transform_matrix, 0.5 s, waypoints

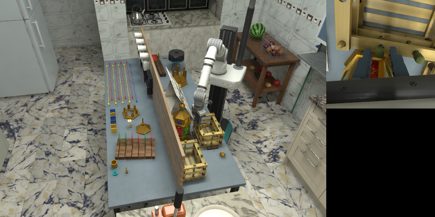R 679 50 142, -4 3 -100, 62 79 0, 30. Base. Camera 1992 410 1369, -69 -34 -64, -44 90 0
matrix: -0.787 0.615 -0.036 0.679 0.615 0.788 0.026 0.050 0.045 -0.002 -0.999 0.142; gripper: 0.030
base: 0.000 0.000 0.000

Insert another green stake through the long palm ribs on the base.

matrix: -0.771 0.636 -0.041 0.667 0.635 0.772 0.024 0.041 0.047 -0.007 -0.999 0.192; gripper: 0.034
